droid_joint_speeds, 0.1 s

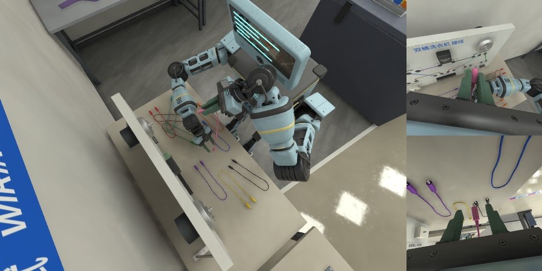R joints 94 28 -89 102 99 -51 139, 416 40 98, -18 64 -74, -96 -26 0, 44. L joints 135 22 -53 101 82 -100 49, 459 42 580, 65 -37 -66, -51 -86 -1, 12. Torso joints 445. Base. Camera 648 297 1133, -21 -31 -93, -81 59 -1

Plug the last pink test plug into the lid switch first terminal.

[0.11, -0.11, -0.17, -0.03, 0.02, 0.15, 0.08, 0.60, 0.00, 0.01, 0.00, 0.00, 0.00, 0.00, 0.00, 1.00, 0.000, 0.000, 0.000, 0.00]
